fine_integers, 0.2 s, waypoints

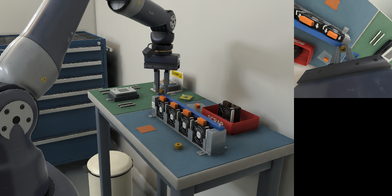R 619 114 88, -1 -1 -100, -46 89 0, 18. Base. Camera -90 -528 382, 67 67 -32, 71 -71 0
61909,11446,8761,7503,-30420,51,1818,0,0,0

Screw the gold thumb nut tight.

61879,11459,8781,8688,-30092,62,2818,2,1,0
